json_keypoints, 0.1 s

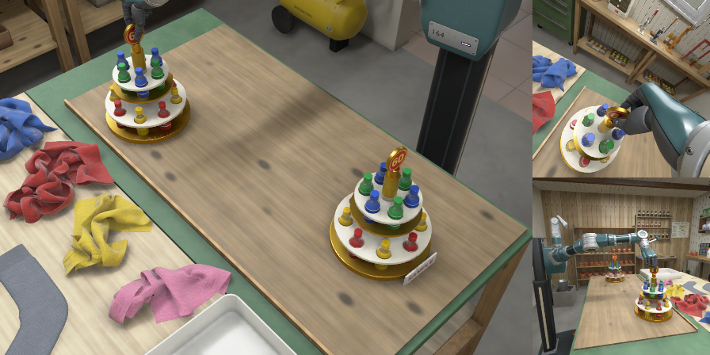R 616 -592 278, 15 -8 -99, -22 -97 5, 1, tips 15 36 125, 16 57 126, 6 45 62, -10 43 56, -22 42 51. Base. Camera 1460 466 1193, -53 -41 -74, -61 79 0
{"arm": {"points": [598.5, -582.0, 396.1, 618.5, -581.7, 277.4, 613.8, -601.8, 278.3], "thumb": [15.1, 35.6, 125.4], "index": [15.9, 57.3, 126.4], "middle": [6.2, 45.2, 62.4], "ring": [-9.9, 43.1, 55.8], "little": [-21.7, 42.0, 50.5]}, "base": [0.0, 0.0, 0.000]}

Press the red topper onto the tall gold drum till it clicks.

{"arm": {"points": [596.9, -582.3, 398.2, 617.2, -579.7, 279.3, 611.6, -604.2, 280.4], "thumb": [15.7, 31.2, 124.3], "index": [15.4, 62.3, 125.3], "middle": [6.1, 44.6, 64.4], "ring": [-9.9, 42.2, 57.8], "little": [-21.5, 41.0, 52.0]}}
